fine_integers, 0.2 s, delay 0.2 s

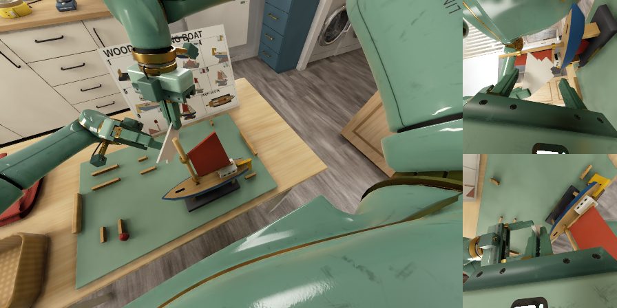R 459 -22 217, -15 12 -98, -71 -70 2, 4. L 451 33 170, -71 -70 2, 27 -30 -91, 82. Base. Camera 168 -30 488, 48 -24 -84, -44 -90 0
45942,-2215,21652,-28375,11880,2804,394,45109,3318,17047,-11544,-16735,20377,8155,0,0,0

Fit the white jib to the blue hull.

45932,-2212,21662,-28369,11865,2792,0,45358,3656,17002,-11561,-16725,20360,8154,-1,0,0
